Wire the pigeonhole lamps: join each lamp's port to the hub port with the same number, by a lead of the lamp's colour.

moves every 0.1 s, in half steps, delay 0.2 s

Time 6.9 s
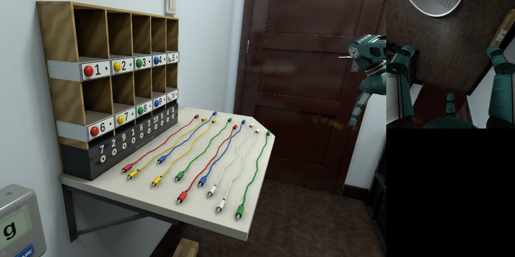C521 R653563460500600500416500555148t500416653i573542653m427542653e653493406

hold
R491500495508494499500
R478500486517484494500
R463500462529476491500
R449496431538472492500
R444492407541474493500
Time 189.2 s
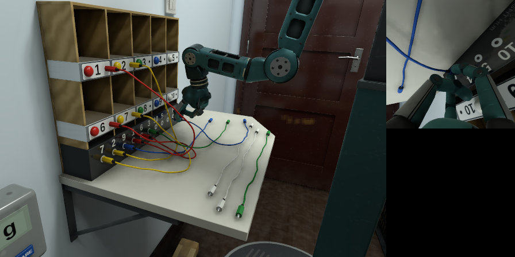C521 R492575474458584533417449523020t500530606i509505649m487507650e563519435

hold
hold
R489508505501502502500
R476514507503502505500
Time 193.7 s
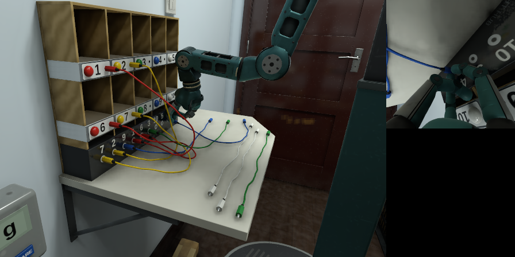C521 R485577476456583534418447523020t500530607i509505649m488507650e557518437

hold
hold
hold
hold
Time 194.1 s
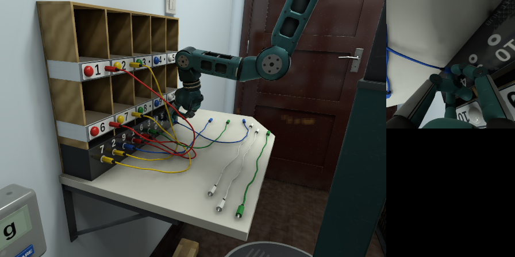C521 R485577476456583534418447523020t500530607i509505649m488507650e557518436

Rt500500499i506504498m493504500
Ri511506498m489507499
Rm489506498
Rt500500501i511507502m493504501
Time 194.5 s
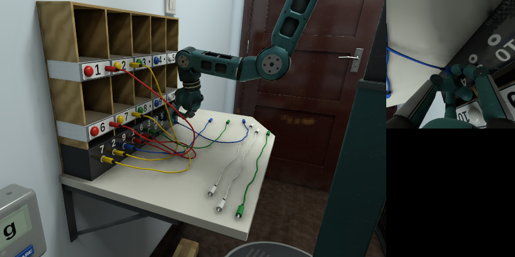C521 R485577476456583534418447523021t500530606i509505647m487508649e557518436

Ri503502504m501499503
Ri499499504m504498503
Ri497498503m505497502
Ri497498502
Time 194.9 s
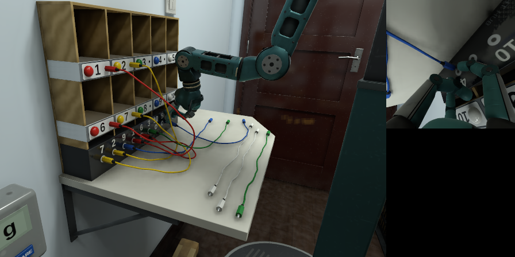C521 R485577476456583534418447523036t500530607i521512650m478512651e557518436

hold
hold
hold
R506512494484510505500
R513524490470516509500
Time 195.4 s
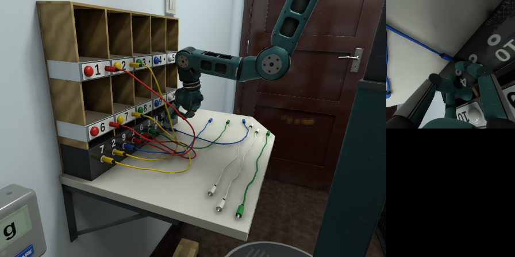C521 R485577476456583534418447523030t500530607i518510652m483510652e557518436

R511534491475514508500
R506538494486508504500
R503530498
R500516500
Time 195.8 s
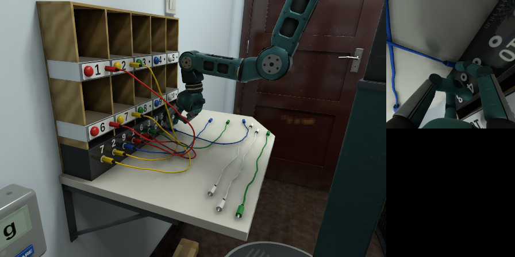C521 R487581474455585526423448537030t500530607i517510652m483510652e559518438

hold
R500504500
Ri500500501m501500501
hold
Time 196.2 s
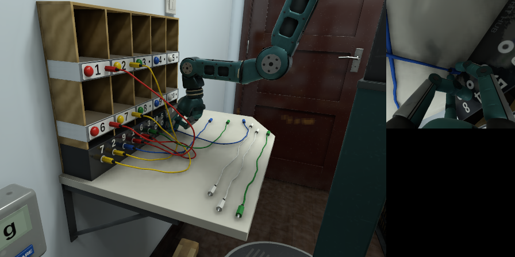C521 R487585474454586524424448540030t500530607i517510652m483510652e558518438

Ri501500502
R500500500
R500498500
hold
Ri502501499m500500499
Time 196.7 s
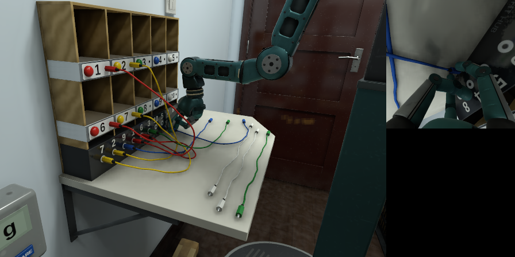C521 R487585474454586524424448540029t500530607i517510653m483510653e558518438

Ri501501498
hold
Ri491495500m509495500
Ri479488488m521488487
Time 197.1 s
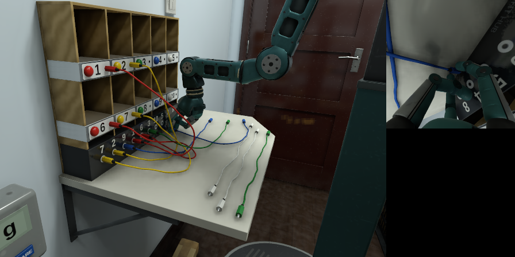C521 R487585474455586524424449540030t500530607i518510653m484510652e558518438

Ri479488487m521488486
Ri479488485m521488485
Ri479488485m521488485
hold
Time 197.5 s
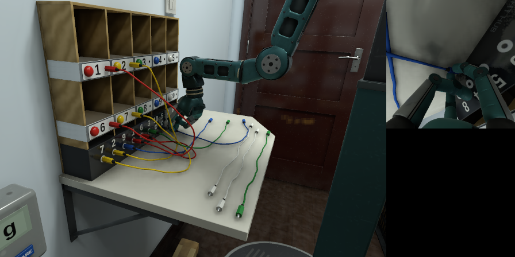C521 R487585474455586524424449540020t500530607i511506650m490506650e558518438

hold
Rt500500499
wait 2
R500498500
R500496500
R505486497
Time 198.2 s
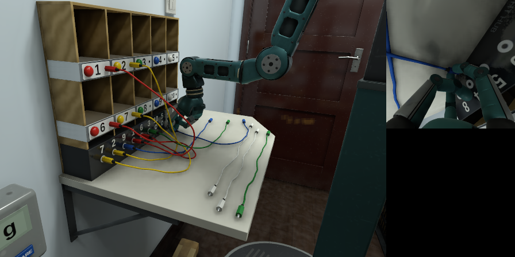C521 R487585474455586524424449540020t500530606i511506650m490506650e558518438

R513476494
R518466496510494496500
R521460499518488491500
R514466501522486489500
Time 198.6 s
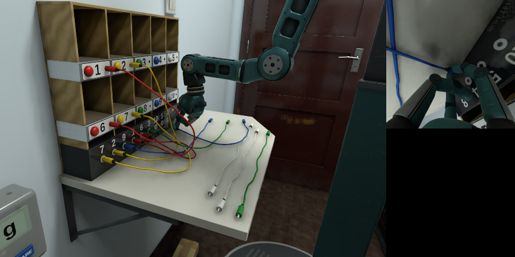C521 R488582473455586524424449540020t500530606i511506650m490506650e560518437

R508478502518486491500
R504490502511492495500
hold
R500500500
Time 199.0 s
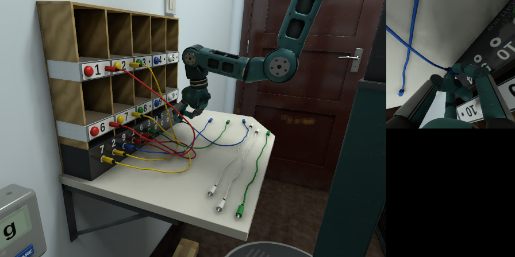C521 R492575474458585532417449525020t500530606i511506650m490506650e563519435

hold
R498502501502500499500
R487508506507496493500
R473514510513494487500
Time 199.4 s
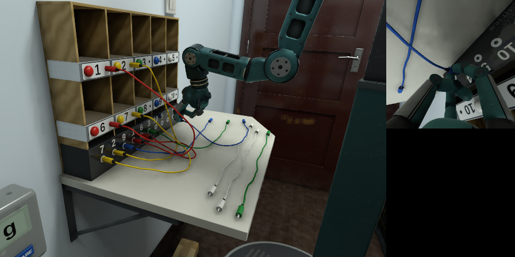C521 R492575474458584533417449523020t500530606i511506650m490506650e563519434

R475510508511496491500
R483502506
R487500506
R487498506
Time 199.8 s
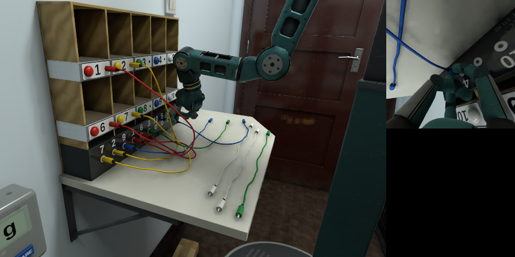C521 R487577476462584538413453517020t500530606i511506650m490506650e557518436

hold
R490498504
hold
hold
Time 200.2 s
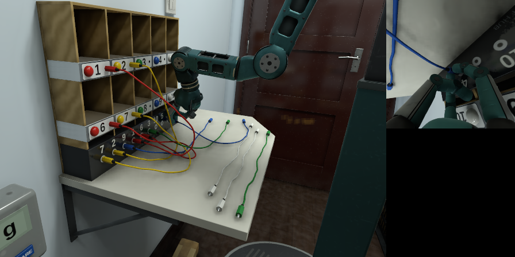C521 R486577476462585538413454517019t500530606i511506650m490506650e555517436

R489496502
R486494504
R486494504
R483494503
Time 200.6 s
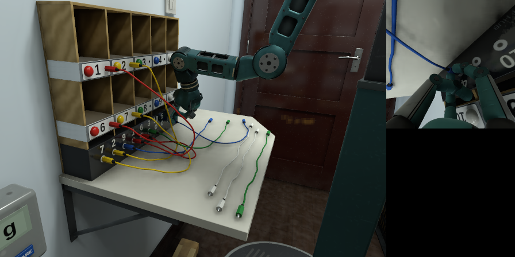C521 R486577476463585538413454517019t500530606i511506650m490506650e555517436

hold
R484496505
hold
hold
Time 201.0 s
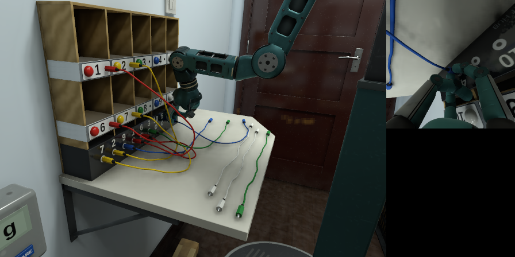C521 R486577476463585538413454518019t500530606i511506650m490506650e554517437

R483494506
R482490504
R480492505
R477496505
R477496505
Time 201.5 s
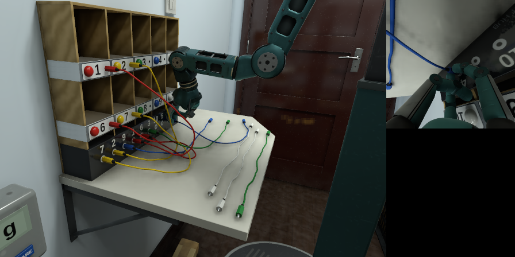C521 R486576476463585537413455518020t500530606i511506650m490506650e553517437

R476496507
R477496509
R478496511
R480494510
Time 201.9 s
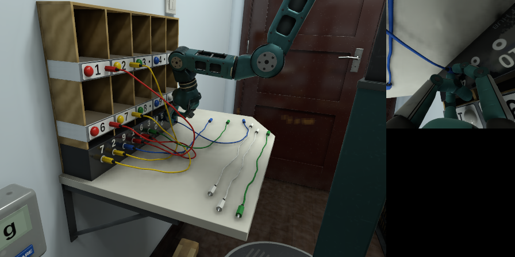C521 R485577476463585538413455518019t500530606i511506650m490506650e553516437

hold
R481494507
R483494506
R492498502
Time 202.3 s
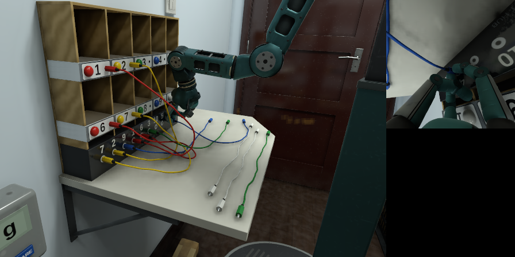C521 R484577477463585537413455517019t500530606i511506650m490506650e552516437

R502500499
R503500498
hold
hold
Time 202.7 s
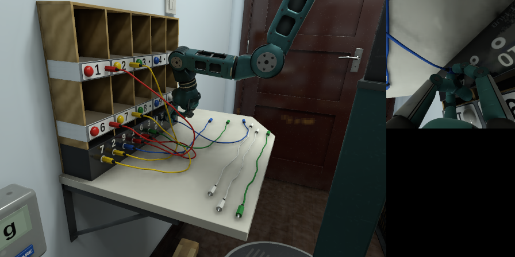C521 R485577477462585538413453517019t500530606i511506650m490506650e554517437

hold
hold
R503500498
hold
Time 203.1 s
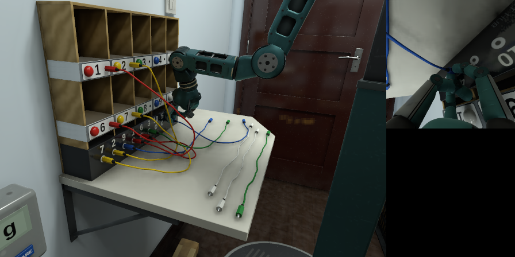C521 R485577477462584538413453517020t500530606i511506650m490506650e554517437

hold
Ri510506500m489506499
Ri510506498
Ri510506498m489506498
Ri507504501m492505501
Ri500500503m499500502
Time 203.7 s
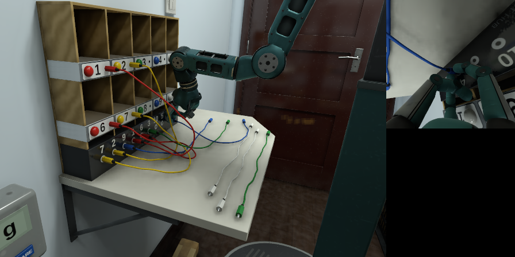C521 R485577476462584538413453517027t500530606i515509649m485509649e554517436

Ri497498504m503498504
hold
hold
hold
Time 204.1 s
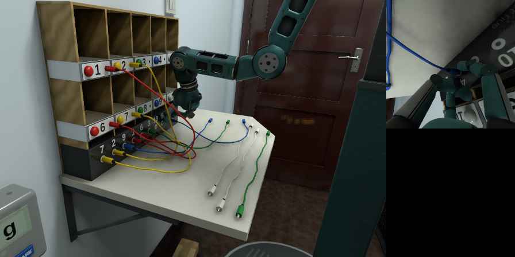C521 R485577476462584538413453517035t500530606i520512651m479512651e555517436

Rt500500501
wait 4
R498498501
hold
R498500501
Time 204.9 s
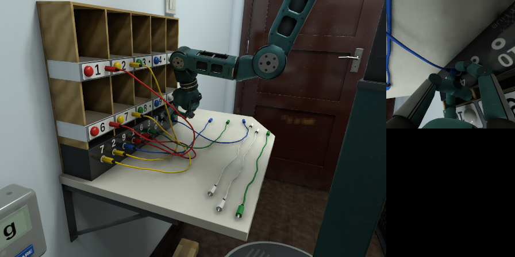C521 R485577476462584538413453517031t500530607i518510652m482510653e554517436

hold
hold
R516480488500498500500
R538462477500492500500
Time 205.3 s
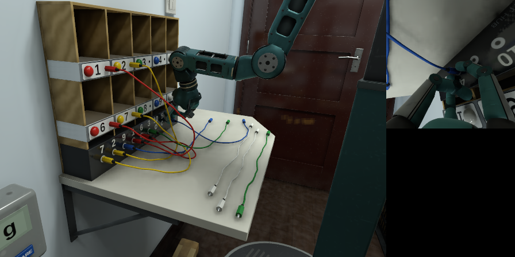C521 R485576477462584538413453517030t500530607i517510652m482510653e554517437

R571456471502470499500
R597458467505448497500
R605462457505434492500
R598466445502428487500
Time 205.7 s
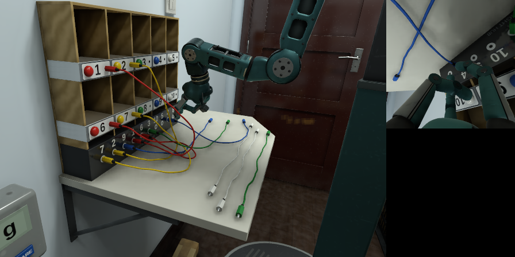C521 R495569471457584532412453503031t500530607i518510652m482510653e564519433

R579476433498426485500
R556490423494424483500
R542504416490424480500
R537514411487426480500
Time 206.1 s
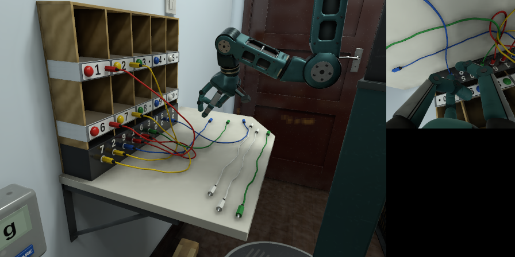C521 R515562458454588507419461456031t500530607i517510652m482510653e586520426

R540526405484428477500
R545536402482432474500
R552540400482438474500
R552538398479446478500
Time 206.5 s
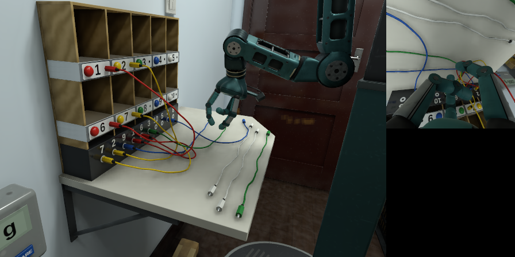C521 R524567437474594476448466422030t500530607i517510652m482510653e594519426

R530520392480458491500
R500502385480470503500
R471488384481486514500
R451486389481502519500
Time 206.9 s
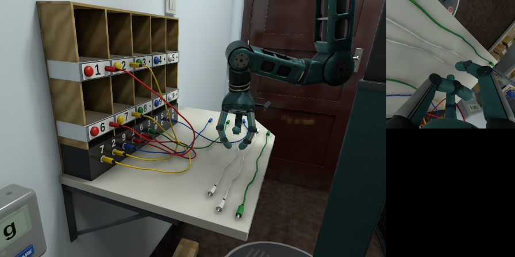C521 R533573413497591459476459412030t500530607i517510652m482510653e596519431

R440502394483516515500
R439522404486524508500
R443526427490524504500
R455518453496520500500
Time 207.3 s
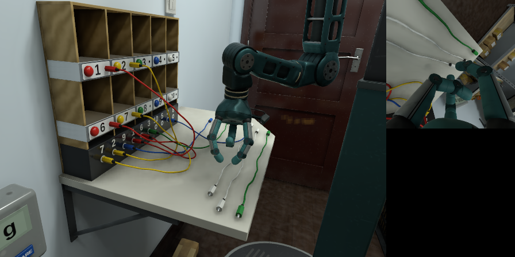C521 R523572389487585449478447418030t500530607i517510652m482510653e587520433

R472508477498512501500
R490502495
R498500501498502501500
hold
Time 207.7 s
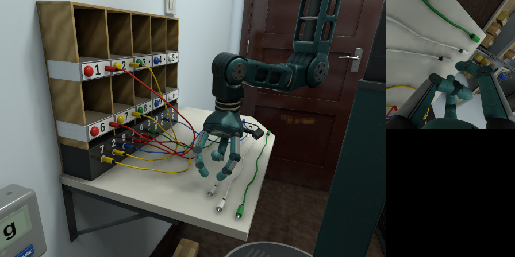C521 R515576380480583448470445422031t500530607i517510652m482510653e578520429

R500502500
R502516503505500497500
R507532507510502496500
R506540506508502498500
